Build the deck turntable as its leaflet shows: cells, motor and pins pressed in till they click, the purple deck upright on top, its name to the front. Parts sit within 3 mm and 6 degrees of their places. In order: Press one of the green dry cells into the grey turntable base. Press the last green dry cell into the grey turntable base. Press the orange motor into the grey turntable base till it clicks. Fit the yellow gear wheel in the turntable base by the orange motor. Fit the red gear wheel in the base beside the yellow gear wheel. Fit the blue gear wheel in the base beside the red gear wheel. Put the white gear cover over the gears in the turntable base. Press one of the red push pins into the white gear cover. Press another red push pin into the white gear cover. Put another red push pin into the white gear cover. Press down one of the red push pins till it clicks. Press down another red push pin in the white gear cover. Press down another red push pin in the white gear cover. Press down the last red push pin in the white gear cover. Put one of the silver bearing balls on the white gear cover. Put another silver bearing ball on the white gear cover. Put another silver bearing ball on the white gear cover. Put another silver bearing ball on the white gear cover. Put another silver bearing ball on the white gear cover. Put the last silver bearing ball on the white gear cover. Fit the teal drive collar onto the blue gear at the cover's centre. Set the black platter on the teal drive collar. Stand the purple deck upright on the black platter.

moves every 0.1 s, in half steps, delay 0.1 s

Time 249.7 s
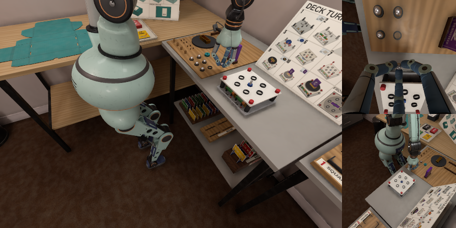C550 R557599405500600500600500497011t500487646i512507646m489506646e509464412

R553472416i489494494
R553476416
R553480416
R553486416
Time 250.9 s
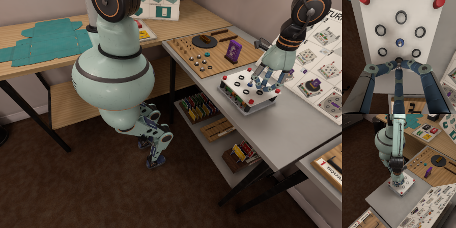C550 R582595364500600500600500497011t500487646i512507646m489506646e522476392

R500512500500502498500
R500524500
R500524500
R500518500
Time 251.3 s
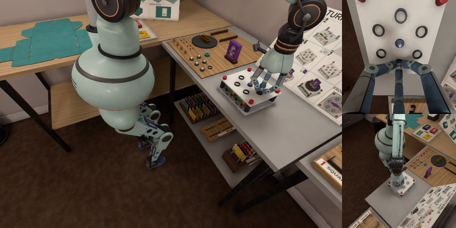C550 R582598364500600500600500496011t500487646i512507646m489506646e523477391

R500510500
hold
hold
Rt500504498i494497497m505497498
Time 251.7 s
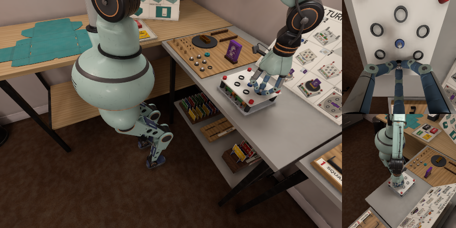C550 R583600364501600500600499496011t500487646i512506646m489506646e524478391

Rt500501500i499500500m500500501
Rt500498500i502501500m498501500
Rt500496500i503502500m496502500
Rt500489499i509505499m489506500
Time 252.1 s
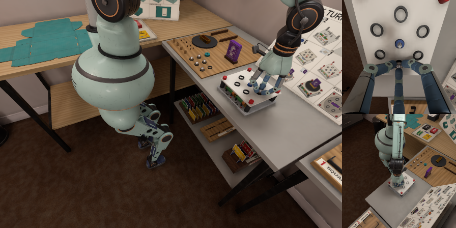C550 R583600364501600500600499496013t500485646i514507647m489506645e524478391

Rt500488500i510507500m485509501
Ri508505500
Rm495503501
Ri501501500m500500501
